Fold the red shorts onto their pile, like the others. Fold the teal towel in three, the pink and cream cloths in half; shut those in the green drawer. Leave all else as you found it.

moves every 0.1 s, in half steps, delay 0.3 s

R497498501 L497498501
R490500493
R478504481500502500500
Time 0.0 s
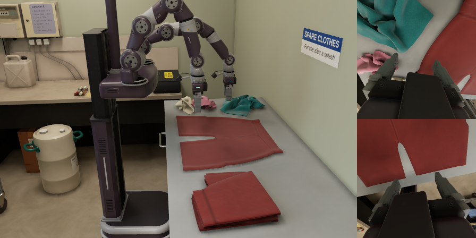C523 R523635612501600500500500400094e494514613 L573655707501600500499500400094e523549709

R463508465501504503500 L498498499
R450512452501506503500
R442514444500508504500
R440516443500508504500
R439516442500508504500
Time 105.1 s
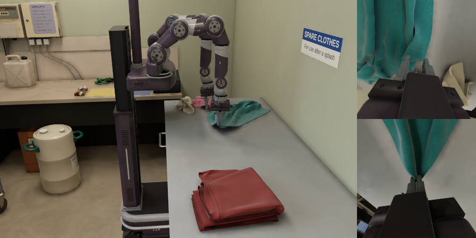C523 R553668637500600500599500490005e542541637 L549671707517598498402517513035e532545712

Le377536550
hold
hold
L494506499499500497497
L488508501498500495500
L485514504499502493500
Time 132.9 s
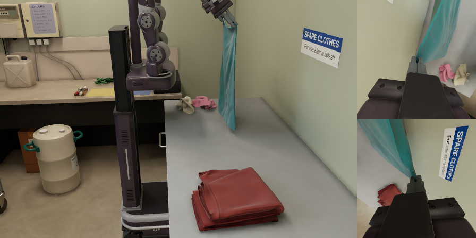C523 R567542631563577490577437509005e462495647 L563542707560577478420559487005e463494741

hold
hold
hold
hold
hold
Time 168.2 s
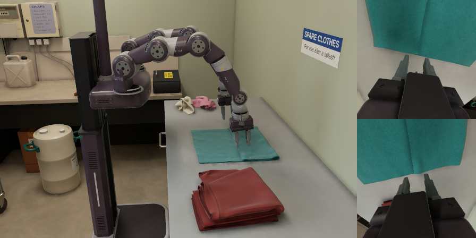C523 R567661568510599500599490506041e518548572 L562661648511599500401511494040e512550658

hold
hold
R479498501 L478498501
R460498501500498500500 L457498497
R440500501 L436502494
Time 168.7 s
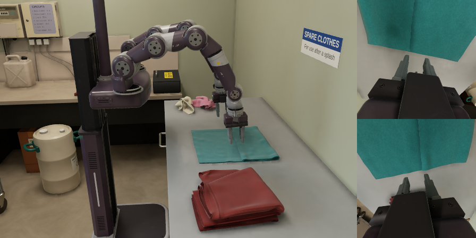C523 R564660568509600500599491506041e517546572 L559660647509600500401509494040e511548658

R428506502500498500500 L423506495
R427512501500498500500 L420512496500498500500
R430516503500496500500 L425516496
R435518502 L431520496
R439522502 L435522496
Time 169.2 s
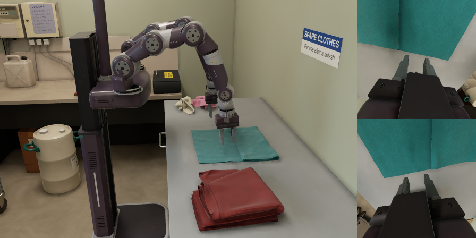C523 R548661568509600501599491507041e514540571 L542661646509600500401509494040e507542655

R444526502500498500500 L441526499
R446528501500496500500 L445528500
R448532502 L448534502500498500500
R452536504 L453538502
R463536503 L462538502
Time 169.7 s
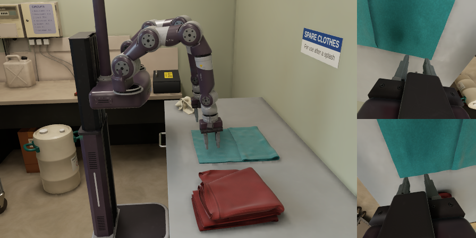C523 R534668568509600501599491510041e509543570 L526668645509600500401509493040e503544652

R475532502 L475532502
R486520502 L488518503
hold
R497498501500498500500
L497498501
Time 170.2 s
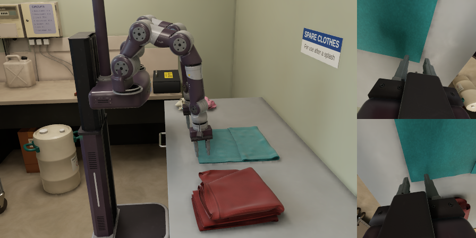C523 R526677568509600501599491510041e503552571 L518677645509600500401509492040e497552651

R497498501500500500500
L497500501
R499502502 L497504501
R499506502 L499508502
R499512502 L502512501500502500500
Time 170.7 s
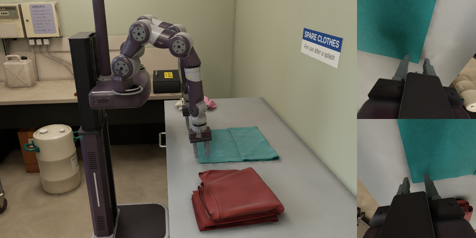C523 R525677568509600501599491511041e503552570 L518677645509600500401509492040e497552651

R497516501 L502514501
R499516502 L500516500
R499516502 L499518502500502500500
R499514502 L500514500
R499508502 L500508500
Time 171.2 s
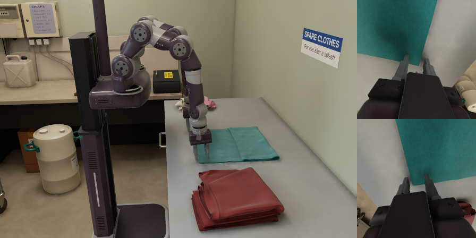C523 R526681568509600501599491511041e503556570 L519681645508600500401508493040e498556651

L500504500
R497502501
hold
hold
R502502501500500500492 L502506501501500498492
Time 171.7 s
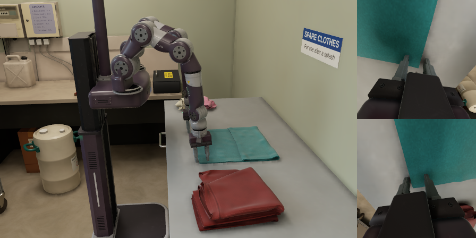C523 R526682568509600501599491511040e503558571 L519682645508600500400508494040e498558651

R504502502 L506506501
R508502502500500500492 L509506500
R510502502 L513506501
R510502502500500500492 L515506501
R508502502 L513504501501500498492
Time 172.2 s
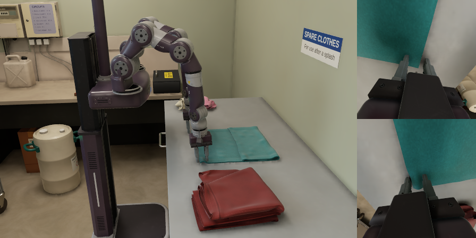C523 R526682568509600501599491511024e504558571 L519682645508600500400508495040e499558651

R504502502500500500493 L510504502
L504504502500500500492
R497504501500500500497
L499506502500498500492
R497504501499500502497
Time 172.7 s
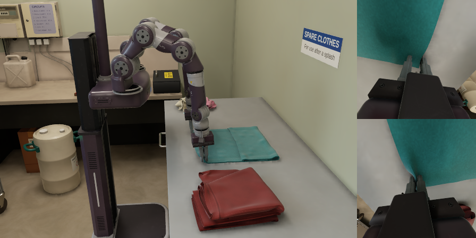C523 R528682568509600501599491511006e505558571 L521682645509600500401509495019e500558651

L499506502500500500494
hold
L499506502500500500496
L499504502501500503531
L497496501500500504500
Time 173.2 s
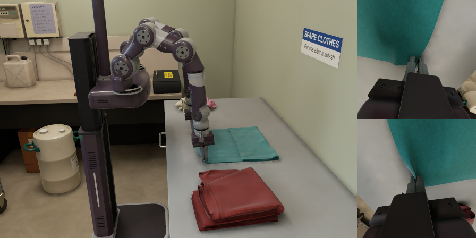C523 R529682568509600501599491511005e506558571 L521682645509600500401509494011e500558651

L493486501499500506500
L488476501499500506500
L484476501500500504500
L488484501
hold
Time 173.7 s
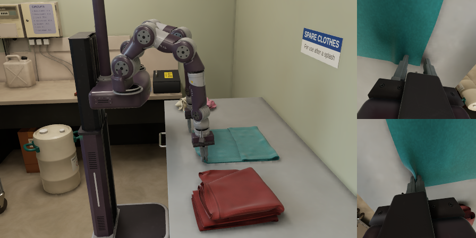C523 R529682568509600501599491511005e506557571 L520679645505600500400505494042e504554650

hold
hold
hold
L499510497500496500500
L500522496500494500500
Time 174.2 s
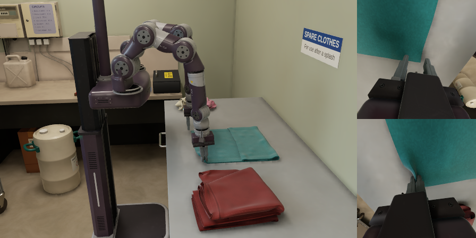C523 R529682568509600501599491511005e506557571 L519678645504600500400504494042e504552650

L500526496500494500500
L501522494500494500500
L497512496500496500500
L498506499
hold
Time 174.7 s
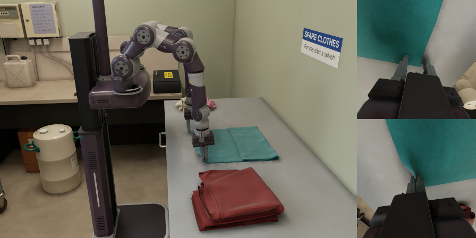C523 R529682568509600501599491511005e506557571 L520682643504600501401504489042e504557649

hold
L500506500500500500492
L502506501
L501506503499500502492
L503506504
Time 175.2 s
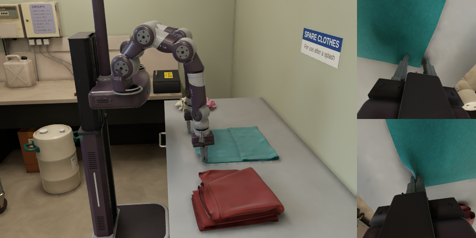C523 R529682568509600501599491511005e506558571 L520682643505600501401505489034e504557649

L503506504499500502492
L503506504
L500506504502500501492
hold
L495506502499500502496
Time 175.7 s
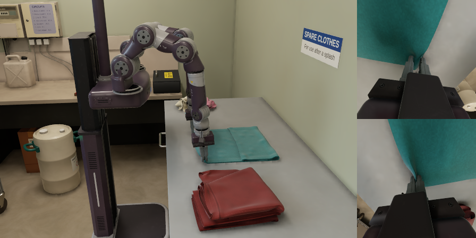C523 R529682568509600501599491511005e506558571 L522682643505600500401505489019e506557649

L496506503499500502500
L494506504501500503497
hold
L494508504500500500500
hold
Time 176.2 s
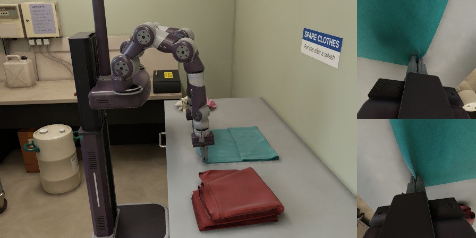C523 R529682568509600501599491511005e506558571 L522682643504600500401504489006e506557649

hold
hold
R502494501 L500496504
R508482502501502503500 L506486505501502503500
R519468502500502504500 L517472506500504500500
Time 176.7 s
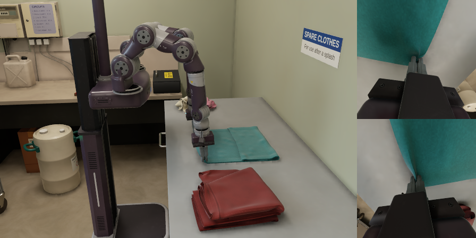C523 R529682568509600501599491511005e506558571 L522682643505600500401505489006e506557649

R523458502500504504500 L524460505
R524460505498502504500 L524458505500502500500
R525462503498502504500 L523462507
R527464504 L528464506501502503500
R530464503500500504500 L531464504500502504500
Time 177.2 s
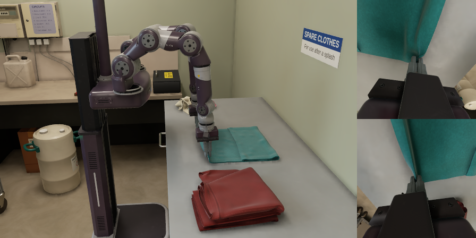C523 R534674569506600501599494509005e514549571 L527675644505600500401505491006e509550650

R534464503 L533464505
R537464502498500504500 L537464506499500502500
R539464503498500504500 L539466505500500504500
R540466503500500504500 L542466504
R537474502 L536474504501500503500
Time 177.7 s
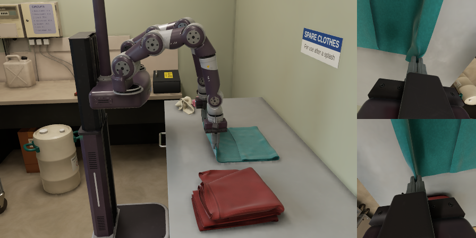C523 R544664570502600500600498508005e515543572 L538664645502600500400502492006e509544654

R528480502499500502500 L527482504
R517488501 L514488502
L504494502500500500500
hold
hold
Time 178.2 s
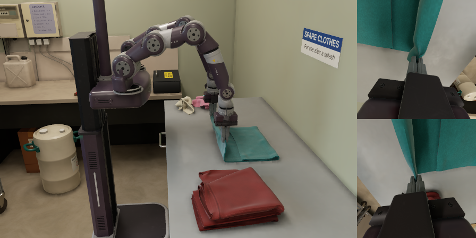C523 R552659570500600500600500508005e516541574 L545659646500600500400500492005e509543656

hold
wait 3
B505500500
B517500500
R502498501 B531500499
L507504503499500502500 B541500499
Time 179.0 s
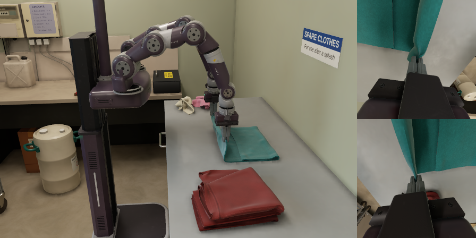C523 R552659570501600500600499508005e516541574 L546659646500600500400500492005e510543656

B546500500
B545500500
B539500499
B526500499
B511500500
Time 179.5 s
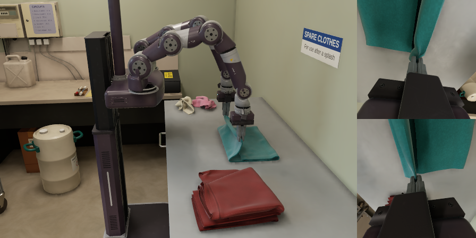C523 R576659571500600500600500508005e537541575 L570660647500600500400500492005e531543657

hold
hold
hold
hold
hold
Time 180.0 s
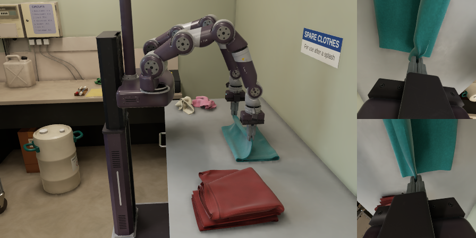C523 R579658571501600500600499508005e543541575 L573658647501600500400501492005e537542658

hold
hold
hold
hold
hold
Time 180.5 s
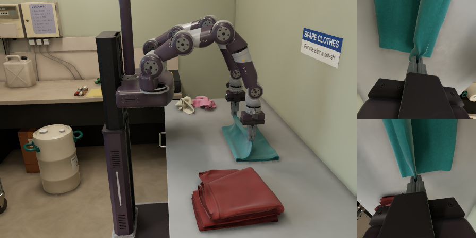C523 R580659572500600500600500508005e544541575 L574659647500600500400500492005e537543658

R506506501 L504506502
R511512501 L508512502
R517520501499500502500 L513518501499500502500
R524524500499500502500 L519524502
R527526499500500504500 L522526501501500503500
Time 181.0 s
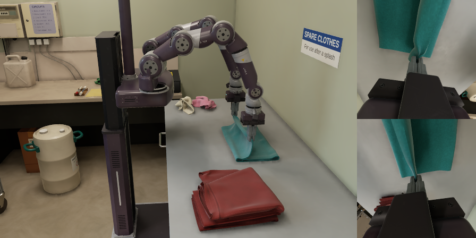C523 R581660572500600500600500508005e545543575 L574660647500600500400500492005e538544658

R529526500 L523526502501500503500
R529524500499500502500 L525526503501500503500
R529524500499500502500 L525524503499500502500
R530524501499500502500 L527524504499500502500
R530524501499500502500 L530524503500500504500
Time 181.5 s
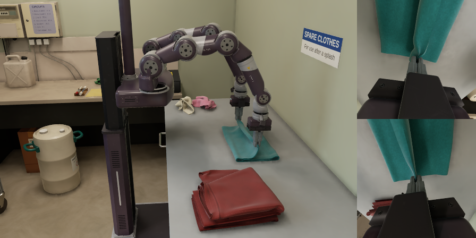C523 R589668572497600500600503508005e549554575 L581668647497600500400497492005e542555658

R530522501498500504500 L531524504
R534520503498500504500 L533522505501500503500
R534518503498500504500 L535520505499500502500
R534516503499500502500 L533516505499500502500
R528512502499500502500 L529512505499500502500
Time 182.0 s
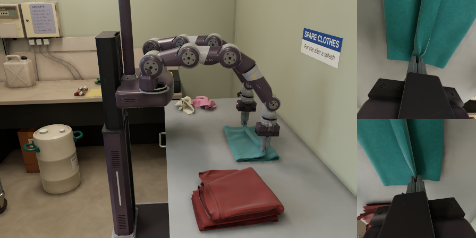C523 R598674572493600500599507508005e552568576 L589674648493600500401493492005e545568659

R520506500 L520508505
R509502500500500500500
L499500502
hold
hold
